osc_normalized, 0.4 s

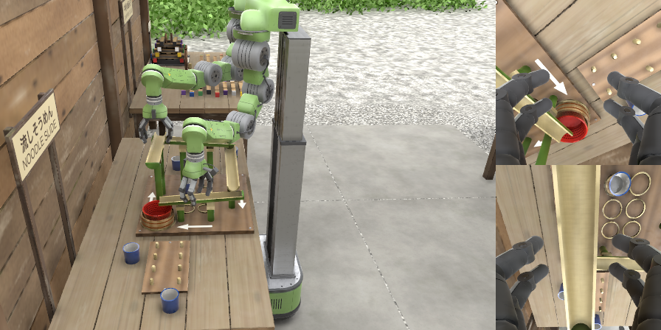R 449 203 318, 1 1 -100, -100 0 -1, 74, tips 19 -45 147, 18 44 147, -18 44 147, -18 -45 147. L 289 497 226, 0 0 -100, 60 80 0, 62, tips 18 39 146, 18 -39 146, -18 -39 146, -18 39 146. Base. Camera 247 1883 1086, -9 -88 -47, -100 8 3

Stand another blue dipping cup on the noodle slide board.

[-0.061, -0.376, 0.068, -0.004, -0.002, -0.373, -0.20, 0.000, 0.000, 0.000, 0.000, 0.000, 0.000, 0.000, 0.000, 0.000, 0.000, 0.000, 0.000, 0.000, 0.000, 0.000, 0.000, 0.000, 0.000, 0.02, 0.000, 0.000, 0.000, 0.000, 0.000, 0.000, 0.000, 0.000, 0.000, 0.000, 0.000, 0.000, 0.000, 0.000, 0.000]
